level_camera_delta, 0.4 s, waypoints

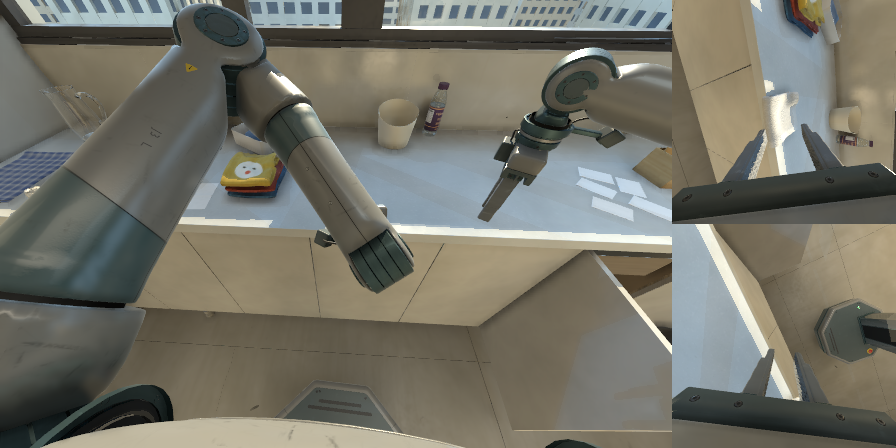R 350 358 374, 0 100 0, -58 0 -82, 36. L 70 415 373, 4 62 79, 3 -79 62, 64. Base. Head 6 48. Camera 522, 0 74 68, 100 0 0

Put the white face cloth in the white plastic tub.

R502503504500499501500 L502502504499500500500 B489505500
